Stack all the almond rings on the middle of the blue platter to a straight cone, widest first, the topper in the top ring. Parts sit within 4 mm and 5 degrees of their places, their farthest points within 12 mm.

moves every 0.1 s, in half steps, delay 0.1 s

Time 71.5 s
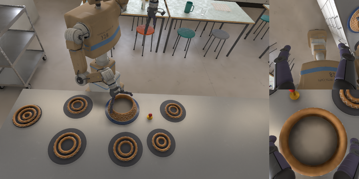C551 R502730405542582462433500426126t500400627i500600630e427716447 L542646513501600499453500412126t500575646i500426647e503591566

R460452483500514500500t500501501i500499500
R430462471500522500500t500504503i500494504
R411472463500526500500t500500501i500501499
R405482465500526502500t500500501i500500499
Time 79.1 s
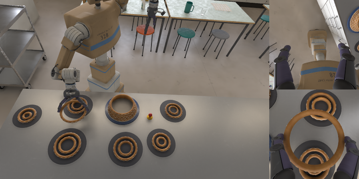C551 R432721382509582444401499483126t500414639i500587638e388710448 L542646513501600499453500412126t500575646i500426647e504591566

R610488524498470498500
R608488528500470498500
R606488530500470498500
R610490532500468498500
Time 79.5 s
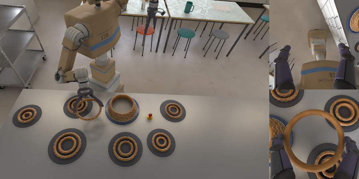C551 R455720387520582447407499463126t500414639i500587638e398711442 L542646512501600499453500412126t500575646i500426647e504591566

R607492534500468496500
R605492538500470496500
R605494540500470498500
R605496542500470498500
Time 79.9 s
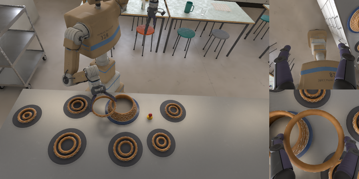C551 R477720394531582452417500445126t500414639i500587638e412713440 L542646512501600499453500412126t500575646i500426647e504591566

R605498546500470498500
R599500546498470498500
R581506541498474498500t500511504i500480508
R559510535500480498500
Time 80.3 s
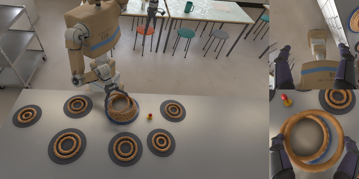C551 R497721403540582459429499429126t500414639i500587638e426714443 L543646512501600499453500412126t500575646i500426647e503591566

R532506520500488498500
R512498508
hold
hold
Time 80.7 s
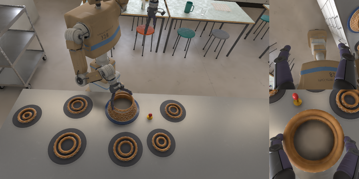C551 R502723405543582462433500426126t500414638i500586638e429715446 L542646512501600499453500412126t500575646i500426647e503591566

R500496504
hold
R498504504498500498500
R498520502
R498526502498500498500
